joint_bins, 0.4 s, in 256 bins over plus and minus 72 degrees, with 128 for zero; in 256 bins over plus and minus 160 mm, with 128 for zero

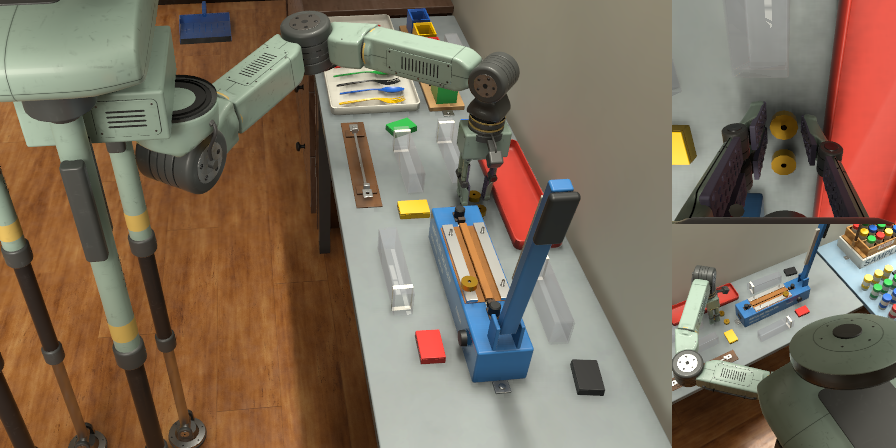R joints -56 96 86 96 84 94 51, 752 76 22, 0 0 -100, 100 0 0, 32. Torso joints 585. Base. Camera 354 -1019 921, 9 75 -66, 99 -11 1

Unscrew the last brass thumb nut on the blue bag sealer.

129 135 121 125 121 135 132 68 128 128 128 128
